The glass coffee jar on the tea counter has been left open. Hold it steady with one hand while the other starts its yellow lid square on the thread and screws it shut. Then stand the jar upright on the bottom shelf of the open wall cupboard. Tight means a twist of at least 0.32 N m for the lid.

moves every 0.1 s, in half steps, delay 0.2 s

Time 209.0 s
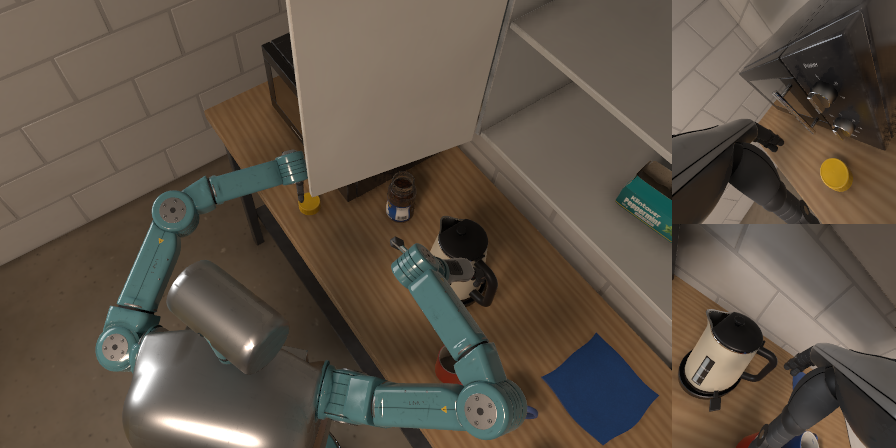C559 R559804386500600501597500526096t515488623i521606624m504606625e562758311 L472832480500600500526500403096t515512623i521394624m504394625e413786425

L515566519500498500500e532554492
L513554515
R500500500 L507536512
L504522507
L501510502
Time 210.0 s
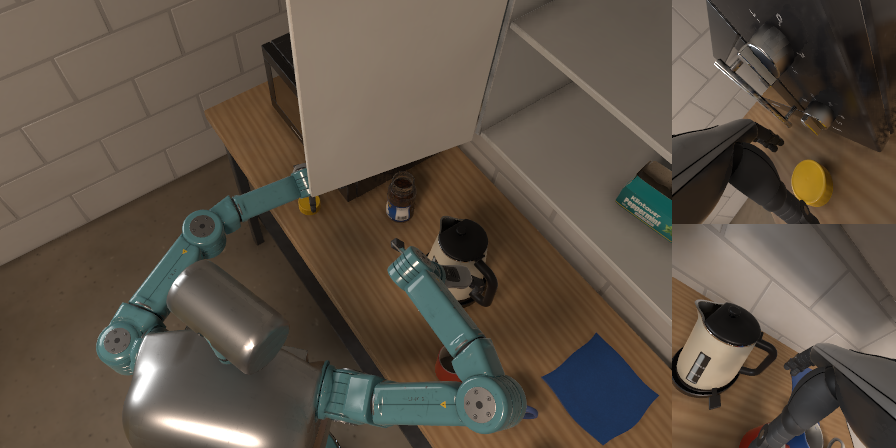C559 R559807385500600501598499520096t515488623i521606624m504606625e562757312 L476851486500600500528500404096t515512623i521394624m504394625e421800423

L503538503t500495501i500506501m500505500
L501542502502500499500t500494500m500505500
L501540502t500495500i500505500m500505500
L501534502t500497500i500503499m500505500
L502530499i500504500m500505500e505526496
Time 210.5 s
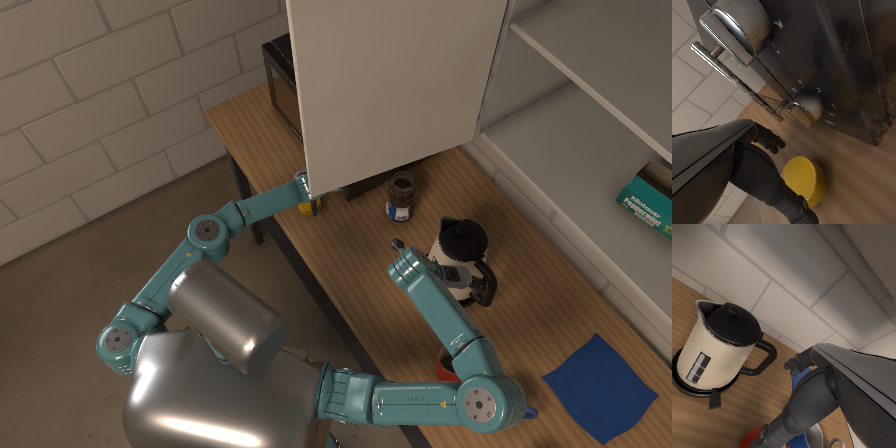C559 R559807385500600501598499520096t515488623i521606624m504606625e562757312 L477860487500600500528500404090t515506624i521402626m504400625e423805422

L500522500i500503500m500505500
L498516501t500499499
Lt500496500
Li500503500m500502500
Lt500499500i500501500m500501500
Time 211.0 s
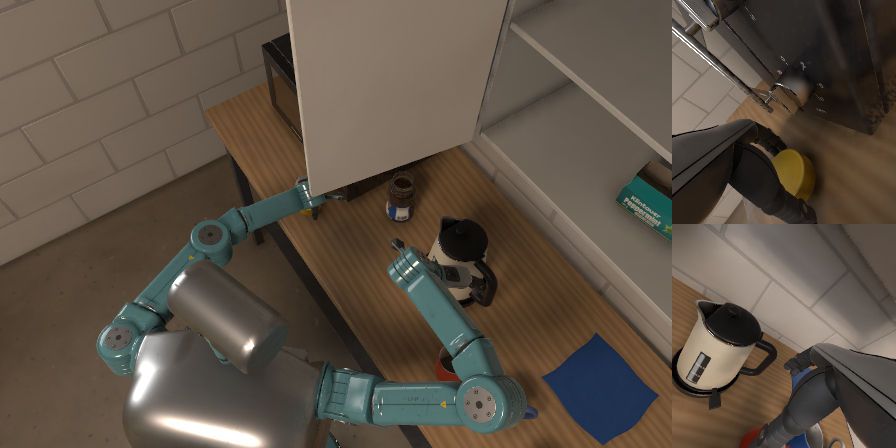C559 R559807385500600501598499520096t515488623i521606624m504606625e562757312 L477866487501600500528500404081t516503624i521406625m504406625e424809421

Lt500494500i500505500m500506500
Lt500489500i500510500m500511500
Lt499489500i500512500m500512500
Lt500490500i500512500m500512500
Lt499500500i500501500m500499500
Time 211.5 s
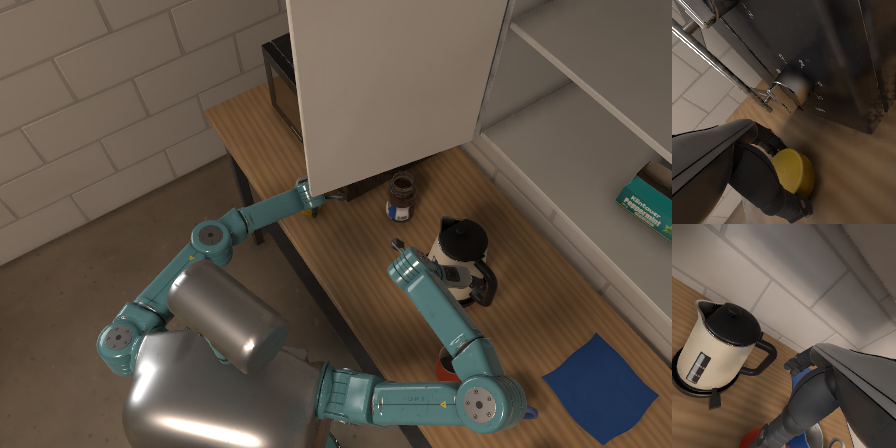C559 R559807385500600501598499520096t515488623i521606624m504606625e562757312 L477866487501600500528500404061t515492625i521416625m504416625e424809421

Lt500494500i500501500m500500499
Lt501487499i500504499m500501499
Lt501486499i500507499m500503499
Lt501486499i500509499m500506499
Li499510499m500507499
